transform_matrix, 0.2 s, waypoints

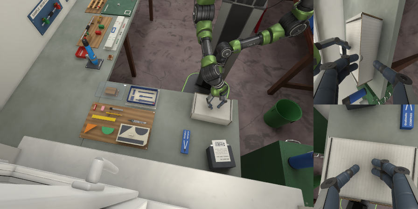R 492 46 94, 36 14 -92, 37 -93 0, 26, tips 0 -23 146, 12 21 147, -12 20 146. L 366 8 85, 83 13 -54, -54 -8 -84, 32, tips 0 25 146, 12 -24 146, -12 -24 147. Base. Camera 1027 -81 974, -42 -20 -89, -39 92 -3
right matrix: 0.858 0.370 0.356 0.492 0.342 -0.929 0.140 0.046 0.383 0.002 -0.924 0.094; gripper: 0.026; thumb: 0.000 -0.023 0.146; index: 0.012 0.021 0.147; middle: -0.012 0.020 0.146
left matrix: 0.155 -0.537 0.829 0.366 -0.988 -0.085 0.130 0.008 0.000 -0.840 -0.543 0.085; gripper: 0.032; thumb: 0.000 0.025 0.146; index: 0.012 -0.024 0.146; middle: -0.012 -0.024 0.147
base: 0.000 0.000 0.000

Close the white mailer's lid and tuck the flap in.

right matrix: 0.864 0.359 0.352 0.491 0.333 -0.934 0.133 0.045 0.377 0.002 -0.926 0.107; gripper: 0.016; thumb: 0.000 -0.017 0.146; index: 0.012 0.016 0.147; middle: -0.012 0.016 0.147
left matrix: 0.166 -0.530 0.831 0.367 -0.986 -0.093 0.138 0.008 0.004 -0.843 -0.538 0.085; gripper: 0.026; thumb: 0.000 0.022 0.145; index: 0.012 -0.022 0.146; middle: -0.012 -0.022 0.146
